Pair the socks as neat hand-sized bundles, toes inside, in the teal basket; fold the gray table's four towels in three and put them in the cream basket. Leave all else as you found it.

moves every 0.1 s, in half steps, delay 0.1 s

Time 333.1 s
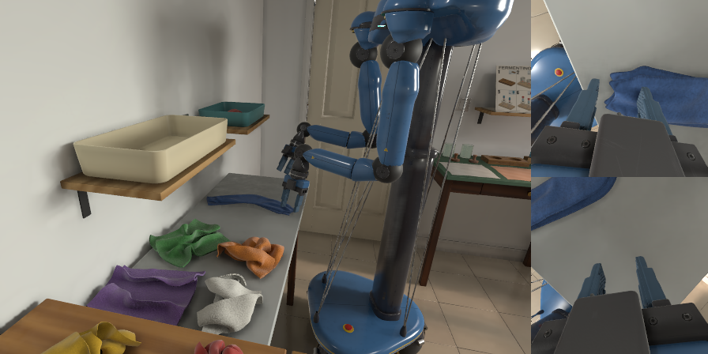C521 R525626595455583466440500580044e626580588 L529643526480597486423494564054e604582485

L500512502
L500510500
L500508500
L500506500498500498500
hold
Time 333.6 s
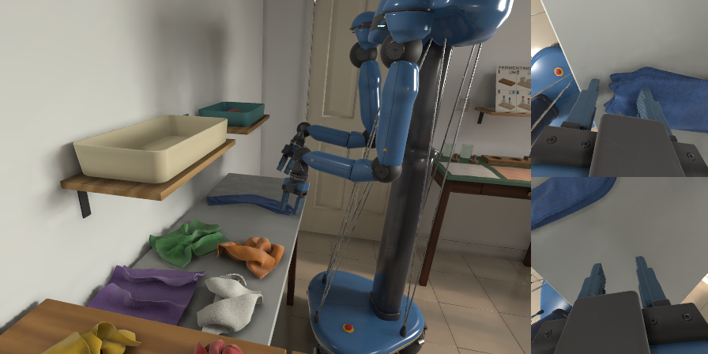C521 R525626595455583466440500580044e626580588 L529645526481597485423494564054e603582486

hold
hold
L500502500500502502491
L500502500502502502482
L500502502502500502500
L498502502502500504478
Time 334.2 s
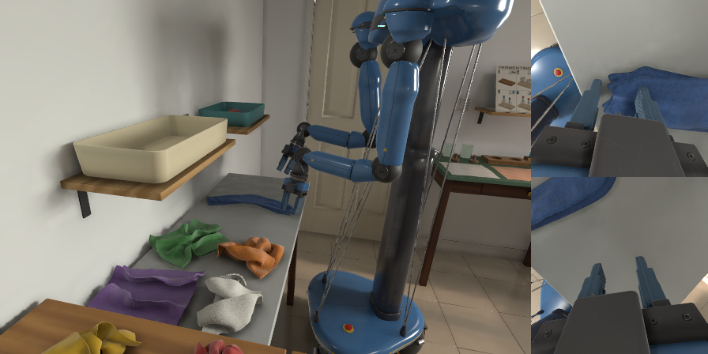C521 R525626595455583466440500580044e626580588 L529645526479597486423493564036e604582485

L498502500502500504500
L500504500502500504490
L498502500505500505500
L500502500505500505492
L498502502505500505492
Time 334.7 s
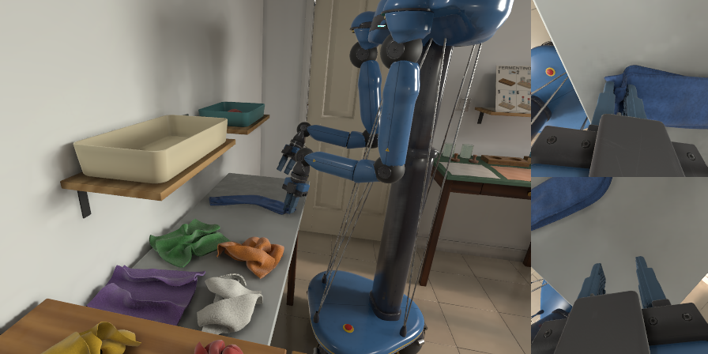C521 R525626595455583466440500580044e626580588 L528645527474596490424485563008e606582484

L498504502505500505495
L498504500505500505500
L500504500504500503500
hold
hold
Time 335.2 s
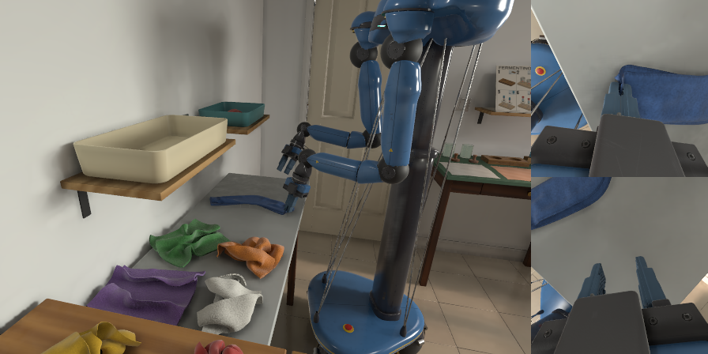C521 R525626595455583466440500580044e626580588 L527645527470595494425481563004e608582482

hold
L502500498498502500500
L505496493498504498500
L507490489498504498500
R500498500 L510484487498506498500
L512482484498506496500
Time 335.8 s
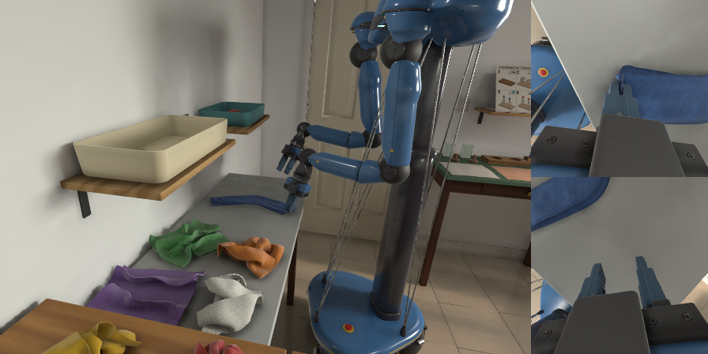C521 R525626595455583466440500580044e626580588 L529642525471595494427482566004e610582481

L512484482496506497500
L512488482496508497500
L513492478496510497500
L513496474498510498500
L515498470498512498500
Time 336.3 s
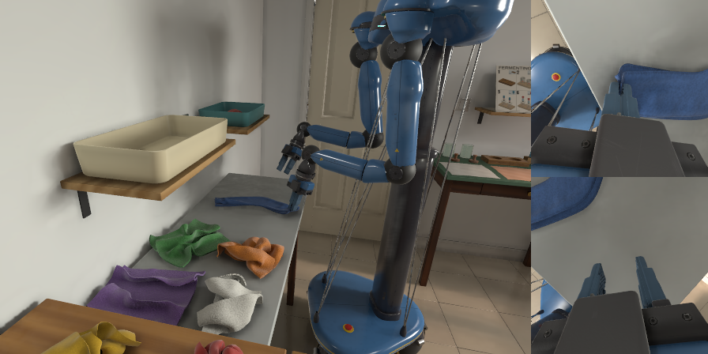C521 R524626595455583466440500580044e626580588 L532640519473596493432487572004e614581479

L516498466496514497500
L516498462496514497500
L515500460496514497500
L513500460496514497500
L512500462496512497500
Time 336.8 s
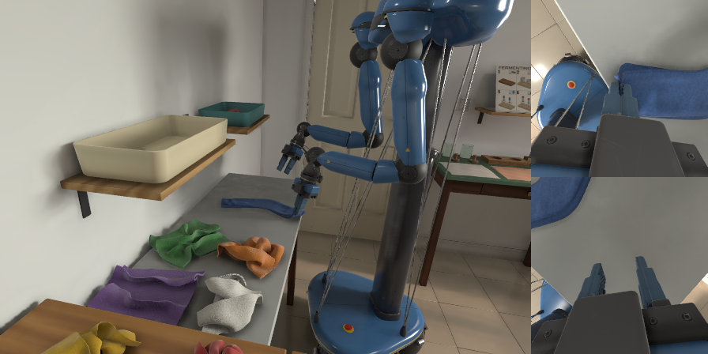C521 R525626595455583466440500580044e626580588 L536639510475597493441491580004e622579477

L510500465498512498500
L510498465496512498500
L508498465496512498500
L506500465496512498500
L504500465496510498500
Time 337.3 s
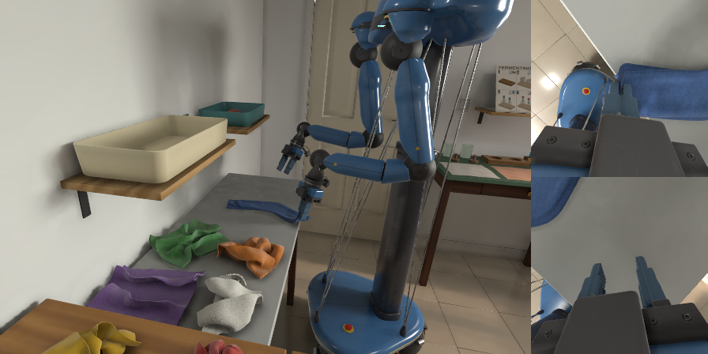C521 R525626595455583466440500580044e626580588 L539639499477597493451495587004e628577479

L504500465496510497500
L504500467496510497500
L505500471496510498500
L503500475496508500500
L502500482496506500500
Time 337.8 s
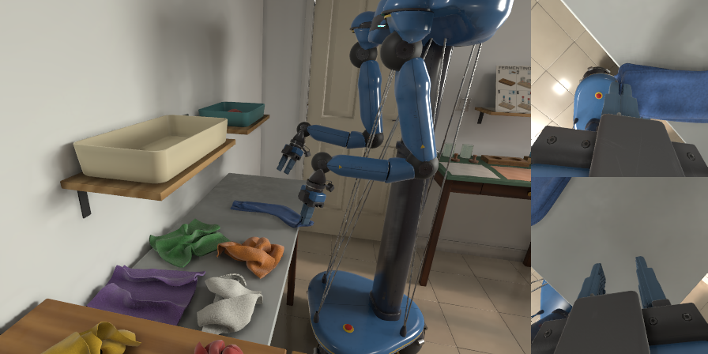C521 R525626595455583466440500580044e626580588 L540639491478597491459499591004e632577483

L501500490
hold
L500500498
L500500498500502498500
hold
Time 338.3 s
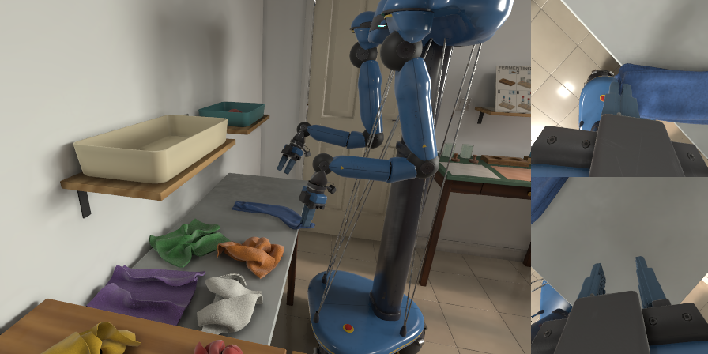C521 R525626595455583466440500580044e626580588 L540639489478597490460500592004e632577484

L500498500500500500500
L500498502
L498494504
L497490508
L494484513498498500500
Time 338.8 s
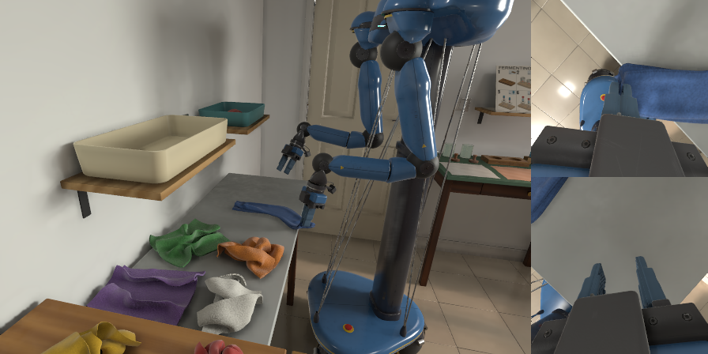C521 R525626595455583466440500580044e626580588 L540639490478597490461500592004e631577483

L490478519
L489476524498496502500
L489476526496496502500
L487480526496496500500
L485486526496496500500
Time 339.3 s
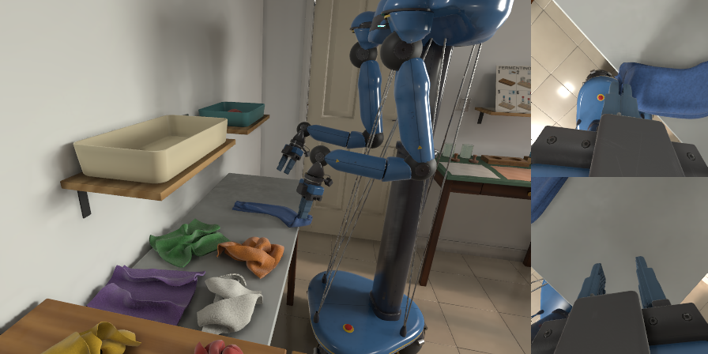C521 R525626595455583466440500580044e626580588 L536632496477596487457502590004e626578480

L487494526494498499500
L487498528492500497500
L485502530491500495500
L485504530489500495500
L485506530487500494500
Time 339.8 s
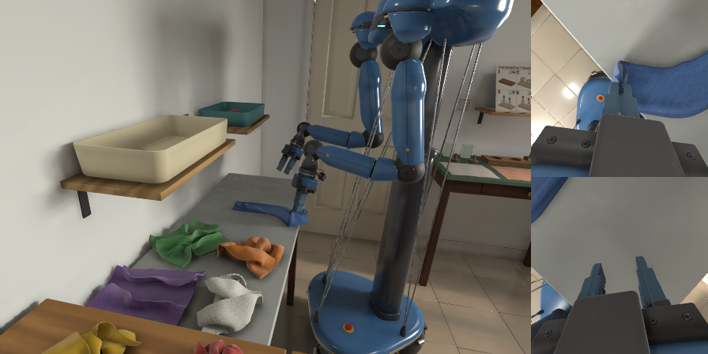C521 R525626595455583466440500580044e626580588 L533632504480596478456511589004e615581480

L485506530489500493500
L487506526489500493500
L489506522489500493500
L488508520489500493500
L490510519489500493500
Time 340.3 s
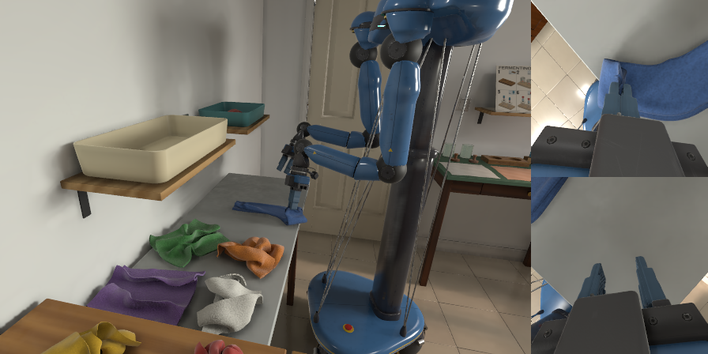C521 R525626595455583466440500580044e626580588 L529634510485594469457522587004e604582486

L492512519487500495500
L492514519487500495500
L492514517489500493500
L492514515489502493500
L494512513491502495500
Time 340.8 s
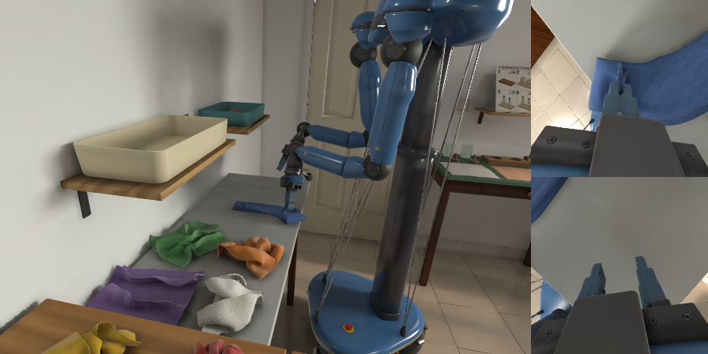C521 R525626595455583466440500580044e626580588 L527638515490590458459535584004e595582492

L495510511494500497500
L497506508494500497500
L498504504
hold
hold
